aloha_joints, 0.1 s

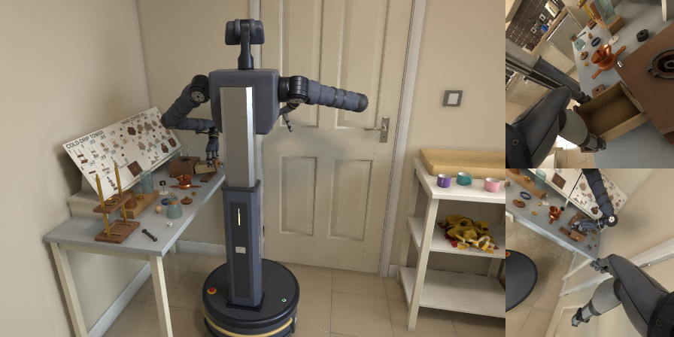R joints 61 60 -71 133 82 -58 -11, 360 -111 1047, 0 0 -100, 18 98 0, 96, tips 15 -12 123, 21 106 124, 4 106 125, -13 107 122, -28 104 102. L joints 32 49 -58 91 82 -103 -141, 342 296 838, -2 -7 -100, 100 8 -2, 80, tips 16 1 125, 24 -96 127, 5 -91 126, -10 -43 56, -22 -42 51. Torso joints 805. Base. Camera -1487 -365 1541, 91 20 -36, 21 -98 -3
[0.563, 0.863, -1.012, 1.596, 1.435, -1.801, -2.465, 0.83, 0.016, 0.001, 0.125, 0.024, -0.096, 0.127, 0.005, -0.091, 0.126, -0.010, -0.043, 0.056, -0.022, -0.042, 0.051, 1.059, 1.043, -1.240, 2.320, 1.426, -1.017, -0.199, 1.00, 0.015, -0.012, 0.123, 0.021, 0.106, 0.124, 0.004, 0.106, 0.125, -0.013, 0.107, 0.122, -0.028, 0.104, 0.102, 0.805, 0.000, 0.000, 0.000]

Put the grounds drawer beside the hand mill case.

[0.573, 0.847, -1.040, 1.598, 1.393, -1.821, -2.455, 0.68, 0.016, -0.035, 0.124, 0.023, -0.085, 0.128, 0.005, -0.071, 0.123, -0.010, -0.043, 0.056, -0.022, -0.042, 0.051, 1.059, 1.042, -1.241, 2.319, 1.425, -1.018, -0.199, 1.00, 0.015, -0.012, 0.123, 0.021, 0.106, 0.124, 0.004, 0.106, 0.125, -0.013, 0.107, 0.122, -0.028, 0.104, 0.102, 0.805, 0.000, 0.000, 0.000]
